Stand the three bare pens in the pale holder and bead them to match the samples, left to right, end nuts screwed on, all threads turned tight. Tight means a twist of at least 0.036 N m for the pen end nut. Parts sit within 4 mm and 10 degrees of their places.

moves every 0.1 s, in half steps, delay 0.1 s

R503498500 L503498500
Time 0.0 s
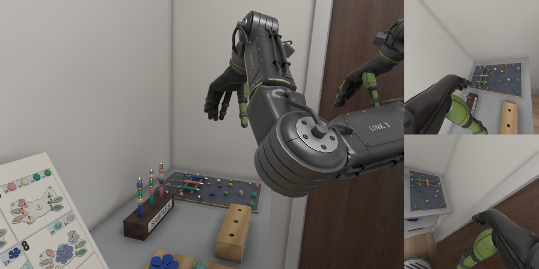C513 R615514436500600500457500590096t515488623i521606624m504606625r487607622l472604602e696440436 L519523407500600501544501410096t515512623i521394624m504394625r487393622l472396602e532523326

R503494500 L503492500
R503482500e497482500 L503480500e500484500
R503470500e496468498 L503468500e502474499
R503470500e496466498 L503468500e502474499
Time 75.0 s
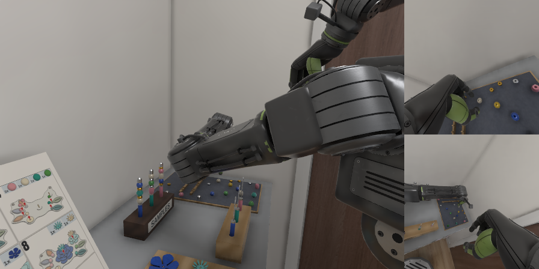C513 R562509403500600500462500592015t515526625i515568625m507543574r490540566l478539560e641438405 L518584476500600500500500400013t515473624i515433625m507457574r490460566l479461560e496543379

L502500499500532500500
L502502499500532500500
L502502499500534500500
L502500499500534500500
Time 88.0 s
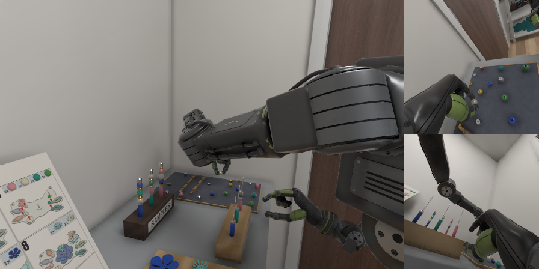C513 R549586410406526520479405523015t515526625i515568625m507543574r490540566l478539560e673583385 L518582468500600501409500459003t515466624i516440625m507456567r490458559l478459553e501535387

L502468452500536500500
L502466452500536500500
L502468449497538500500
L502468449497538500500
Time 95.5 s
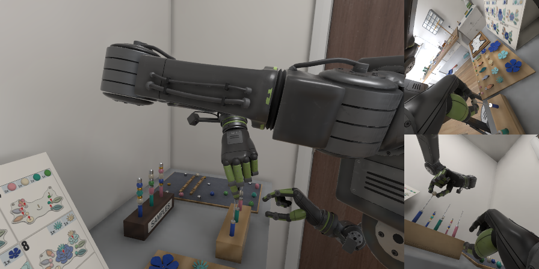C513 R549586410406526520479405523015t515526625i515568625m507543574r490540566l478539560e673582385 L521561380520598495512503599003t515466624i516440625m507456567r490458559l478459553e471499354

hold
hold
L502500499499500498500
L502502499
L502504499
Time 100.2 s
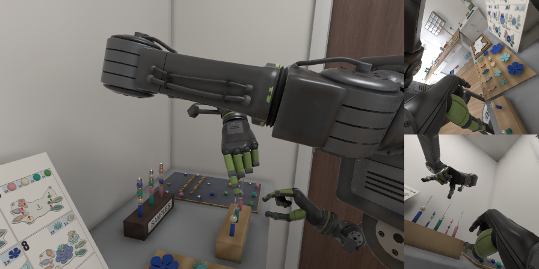C513 R549586410406526520479405523015t515526625i515568625m507543574r490540566l478539560e673582385 L521556380520598493512504599065t515507624i515398625m506457574r490460566l478461559e472496353

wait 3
R502498499
R499498498 B499499501
R497498500 B499497502
R496498501 B499495503
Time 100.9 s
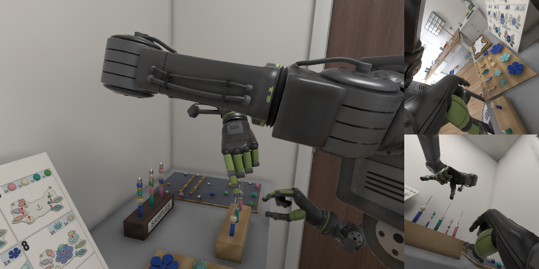C513 R549586410406526520479405523015t515526625i515568625m507543574r490540566l478539560e672582385 L521556380520598493512504599071t515512623i515395624m506457574r490460566l478461559e472496353

R495498504500502500500 B498494504
R492498503 B497493505
R491498501500502500500 B497492506
R488498501501504502500 B496490507
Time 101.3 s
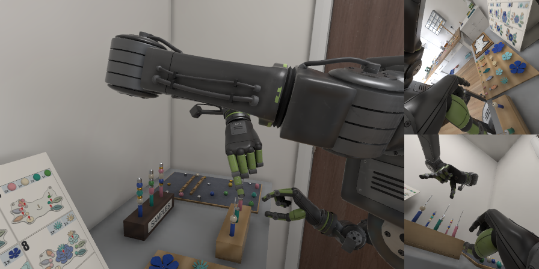C513 R549586410406526520478405523015t515526625i515568625m507543574r490540566l478539560e673583386 L523556379520598494511504599071t515512623i515395624m506457574r490460566l478461559e474496352

R487498502 B496489507
R487498502500502500500 B496488508
R486498505500504500500 B495488508
R484500505500504500500 B495487509
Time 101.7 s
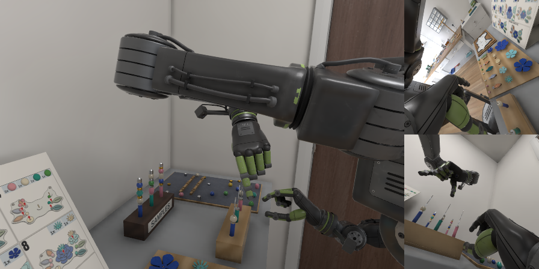C513 R549586410405526520479405522015t515526625i515568625m507543574r490540566l478539560e673584387 L526556377520598494509504600071t515512623i515395624m506457574r490460566l478461559e479496349

R482498503500504500500 B495486510
R482496506500504500500 B495485510
R482498506500504500500 B495485510
R482500506500504500500 B494485510
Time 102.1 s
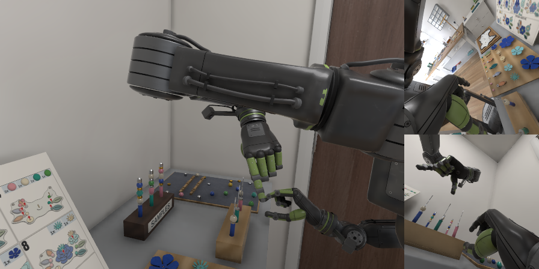C513 R549586410405526520479405522015t515526625i515568625m507543574r490540566l478539560e674586387 L532556375520598495506504600071t515512623i515395624m506457574r490460566l478461559e485496346

R479498505500504500500 B494485511
R480498502500504500500 B494485511
R481498504500506500500 B495484511
R480498507 B495485510
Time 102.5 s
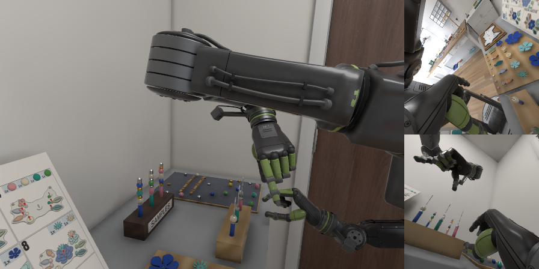C513 R549586410405526519479405522015t515526625i515568625m507543574r490540566l478539560e674587388 L538556373520598495502504600071t515512623i515395624m506457574r490460566l478461559e492496343

R482498506500504500500 B494485510
R482498506500504500500 B494486509
R482498503500504500500 B495486509
R482496503500504500500 B496487509
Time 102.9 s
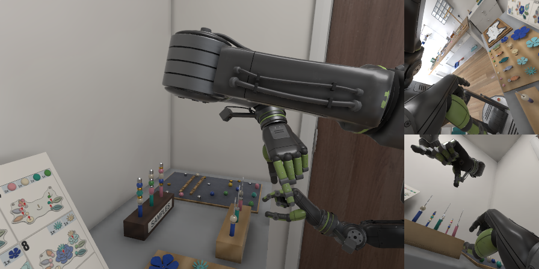C513 R549586410405526520479405523015t515526625i515568625m507543574r490540566l478539560e674587389 L544556372521598496499504600071t515512623i515395624m506457574r490460566l478461559e499496340

R485498503500504500500 B496488509
R486498505 B496489508
R488498504500502500500 B496489507
R491498501500504500500 B496491506
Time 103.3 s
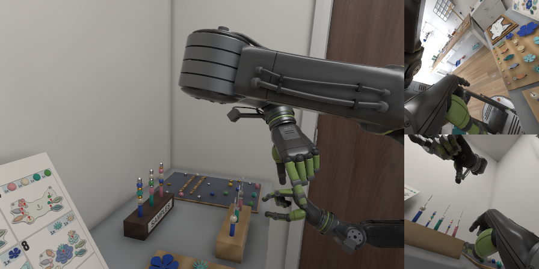C513 R549586410405526520479405522015t515526625i515568625m507543574r490540566l478539560e674588390 L549556371521598497497504600071t515512623i515395624m506457574r490460566l478461559e505496337

R494498502 B497492505
R493498500 B498493504
R494498502 B498495504
R497498502500502500500 B498496503
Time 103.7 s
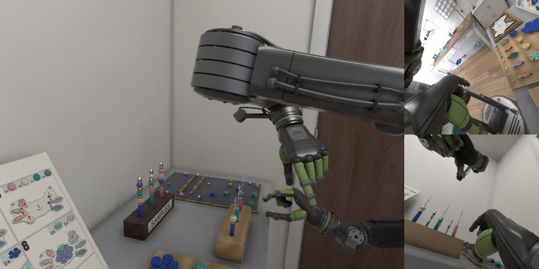C513 R549586410405526520479405522015t515526625i515568625m507543574r490540566l478539560e675588391 L553556370521598497495504600071t515512623i515395624m506457574r490460566l478461559e509496336

hold
R500498497
hold
hold
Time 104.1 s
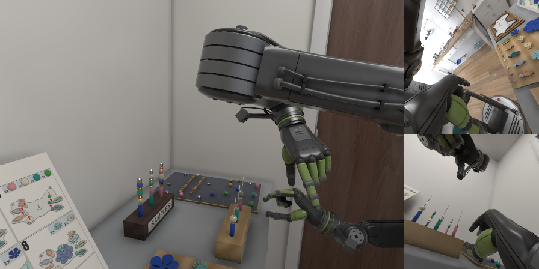C513 R549586410406526520479405523015t515526625i515568625m507543574r490540566l478539560e675588390 L554556370521598497495504600071t515512623i515395624m506457574r490460566l478461559e510496336

hold
hold
hold
hold
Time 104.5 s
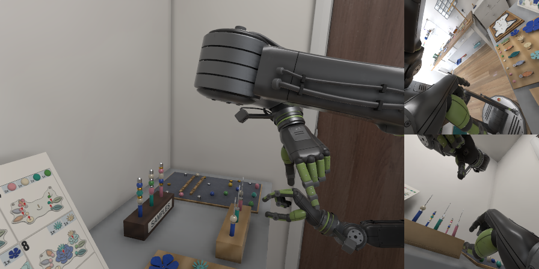C513 R549586410406526520479405523015t515526625i515568625m507543574r490540566l478539560e674588390 L554556370521598497494504600071t515512623i515395624m506457574r490460566l478461559e510496336

hold
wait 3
L501498514501488502500t500487502i499512502
L495498531500476503500t501483499i500518498
L494498539500468503500t500483496i500516496
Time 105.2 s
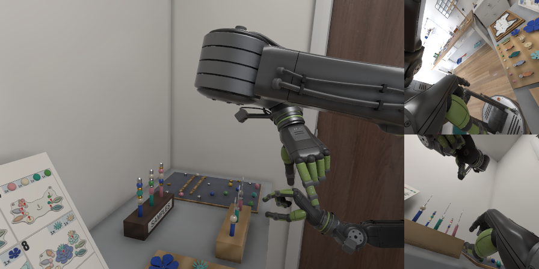C513 R549586410406526520479405523015t515526625i515568625m507543574r490540566l478539560e674588390 L553556371520598498491504600068t515510623i515397624m506457574r490460566l478461559e510496336

L493498545500464503500t500487489i500512487
L492496547501464502500t501488485i501511485
L494496546501464502500t501489487i501511488e503496510
L494498546501464504500t501487492i501510494e503494510
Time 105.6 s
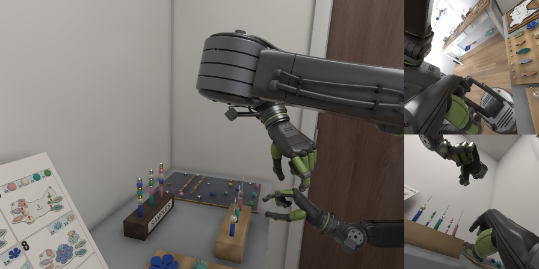C513 R549586410406526520479405523015t515526625i515568625m507543574r490540566l478539560e674588390 L551555381519598502466504594035t516488614i515419613m506457574r490460566l478461559e511497339

L493498545501464504500t501490497i501509499e503498515
L493498545500464503500i500501500e503500515
L492498547500462503500t500500499i500501499m500500498r500500499l501500499
L492498547500462503500t500502500i501505500m499500500r501500500l501500500
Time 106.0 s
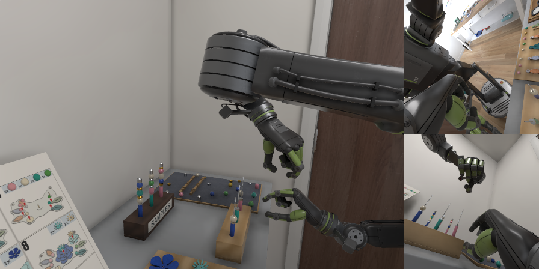C513 R549586410406526520479405523015t515526625i515568625m507543574r490540566l478539560e674588390 L549555392516599507441504581017t517476606i517430608m506457574r490460566l478461559e511496342

L494498546500464503500t500496500i500505500m500500501
L494500546500464503500t500497501i500504501m500500501r500500501l500500501
L494500546500464503500t500497500i500502500e504500512
L494502546500464503500t500498500e505496514
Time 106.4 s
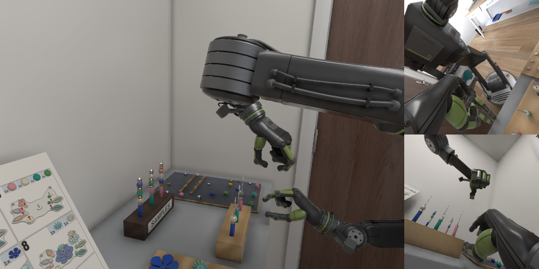C513 R549586410406526520479405523015t515526625i515568625m507543574r490540566l478539560e675588390 L546555403512599509421504561013t517474606i517433608m506457574r491460566l479461559e512497345

L494504546500464503500t500500499i500502499r500500499
L493508545500464503500t500499500i500501500r500500499
L493512545500464503500i500503499m500500499l500500499
L493514545500464503500i500500501m500499500l501500500
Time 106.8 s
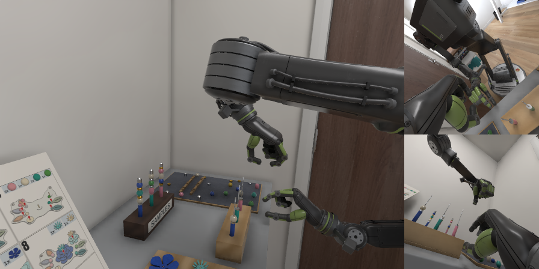C513 R549586410406526520479405523015t515526625i515568625m507543574r490540566l478539560e675588390 L544557413507599511407503537012t517472606i518435607m506457574r490460566l479461560e513497349

L494514544498464501500i500499500r500500501e505504514
L494516544498462501500m500500501e505504514
L494516544500462503500e504508512
L494518544498464501500e506506515
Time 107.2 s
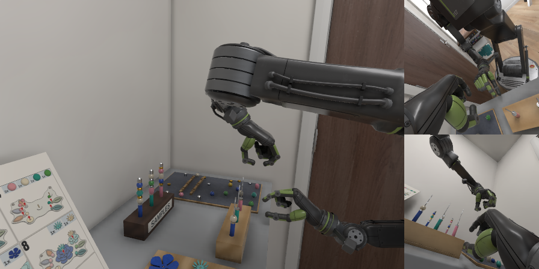C513 R549586410406526520479405523015t515526625i515568625m507543574r490540566l478539560e675588390 L542561423503599510400502509011t517472606i518435608m506456574r490460566l479461560e514499352

L494516544500464500500
L494518544500464500500
L494520544498464501500
L494518544498464501500
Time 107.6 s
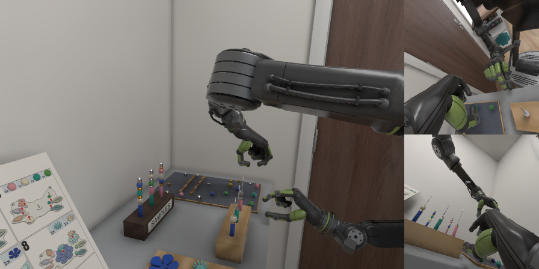C513 R549586410406526520479405523015t515526625i515568625m507543574r490540566l478539560e675588390 L540565433501600509402502481011t517472606i518435608m506457574r490460566l479461560e516500356

L493518542498462501500
L493518542498464501500
L493518542498464501500
L494518544500464500500
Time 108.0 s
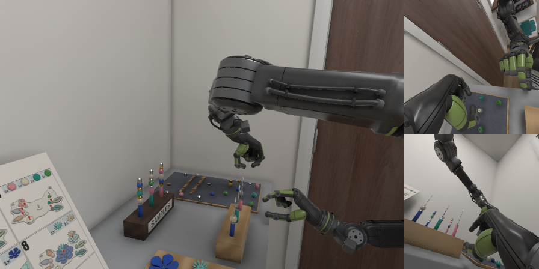C513 R549586410406526520479405523015t515526625i515568625m507543574r490540566l478539560e675588390 L538570442498600507411502455011t517472606i518435608m506457574r490460566l479461560e517503360

L493520545500462500500
L493520542498462501500
L493520542498464501500
L494518544500464500500
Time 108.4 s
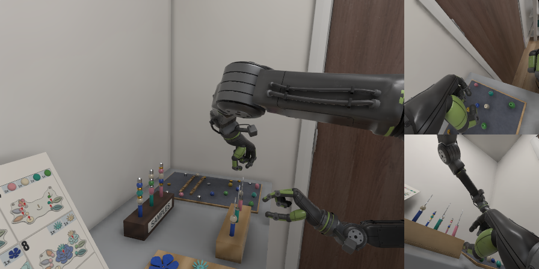C513 R549586410406526520479405523015t515526625i515568625m507543574r490540566l478539560e675588390 L535575452497600504427501431011t517472606i518435608m506457574r490460566l479461560e520504365

L493520542500464500500
L493520542500464500500
L493520542499464498500
L493520542499462498500
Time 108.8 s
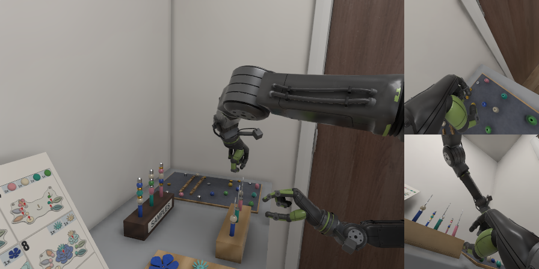C513 R549586410406526520479405523015t515526625i515568625m507543574r490540566l478539560e675588390 L533579462497600503449501414011t517472606i518435608m506457574r490460566l479461560e524506371

L493522542500462500500
L493520542500464500500
L493520542500464500500e537524537
L493520542500464500500e536536533
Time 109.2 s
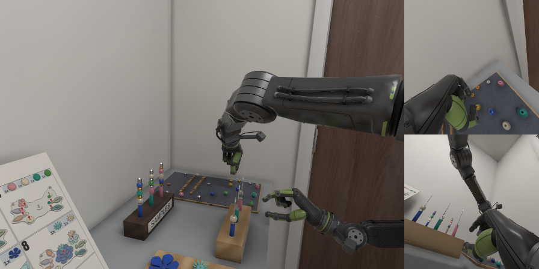C513 R549586410406526520479405523015t515526625i515568625m507543574r490540566l478539560e675588390 L531585471499600501475500403011t517472606i518435608m506457574r490460566l479461560e531508379

L495520541500464500500e541538532
L496516532500470500500e538536529
L498510521500480500500
L499504508500488500500
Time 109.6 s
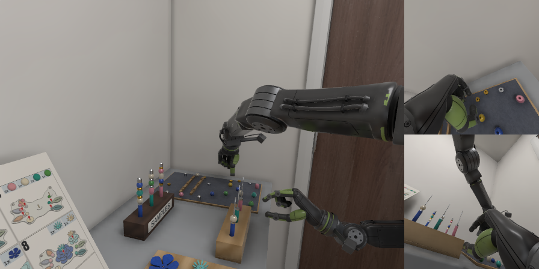C513 R549586410406526520479405523015t515526625i515568625m507543574r490540566l478539560e675588390 L530589480500600500500500400011t517472606i518434608m506457574r490460566l479461560e539516386

L501500502
hold
hold
hold
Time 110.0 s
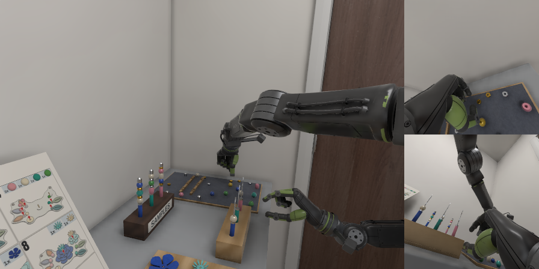C513 R549586410406526520479405523015t515526625i515568625m507543574r490540566l478539560e675588390 L529590481500600500506500400011t517472606i518434608m506457574r490460566l479461560e541517387

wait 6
L502496496
hold
hold
hold
L504520505
